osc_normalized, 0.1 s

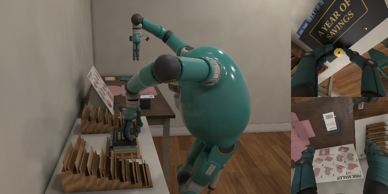R 386 -343 368, 1 0 -100, 0 100 0, 126, tips 0 -75 146, 12 74 147, -12 74 147. L 368 258 80, 1 -1 -100, -63 -78 0, 30, tips 0 24 145, 12 -24 147, -12 -23 147. Base. Camera 285 1313 576, 2 -96 -28, -100 -3 1

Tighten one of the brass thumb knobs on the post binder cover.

[0.000, 0.000, 0.000, 0.000, 0.000, 0.000, -1.00, 0.000, 0.000, 0.000, 0.000, 0.000, 0.000, 0.000, 0.000, 0.000, 0.002, 0.003, 0.006, 0.001, 0.004, 0.306, 0.50, 0.000, 0.000, 0.000, 0.000, 0.000, 0.000, 0.000, 0.000, 0.000, 0.000, 0.000, 0.000]
